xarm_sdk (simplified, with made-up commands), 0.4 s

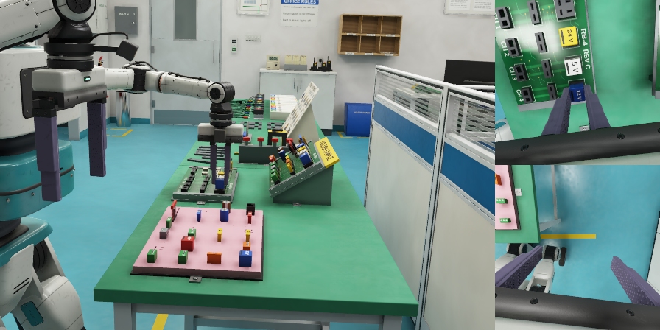R 359 -302 1061, 0 0 -100, 0 -100 0, 128. L 395 468 861, 0 0 -100, 99 15 0, 25. Base. Camera 753 -1013 1280, -18 96 -24, 98 19 3
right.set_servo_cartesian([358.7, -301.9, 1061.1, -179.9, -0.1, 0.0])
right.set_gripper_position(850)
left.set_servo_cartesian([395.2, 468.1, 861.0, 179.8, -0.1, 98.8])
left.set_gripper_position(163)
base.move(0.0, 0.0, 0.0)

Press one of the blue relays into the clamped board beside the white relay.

right.set_servo_cartesian([360.0, -300.7, 1060.8, -180.0, 0.0, 0.0])
left.set_servo_cartesian([395.3, 468.2, 837.6, 180.1, 0.0, 98.7])
left.set_gripper_position(0)
